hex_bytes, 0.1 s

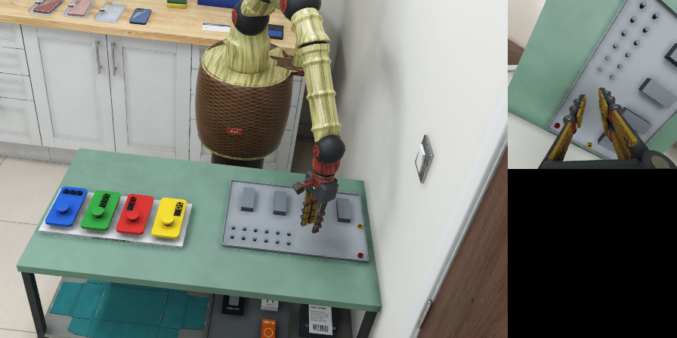R 280 1128 1186, -1 100 0, -52 0 85, 27. Base. Camera 1220, 6 62 78, 100 -9 0

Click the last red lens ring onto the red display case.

73F72B8097FE7FF710CBB800800800
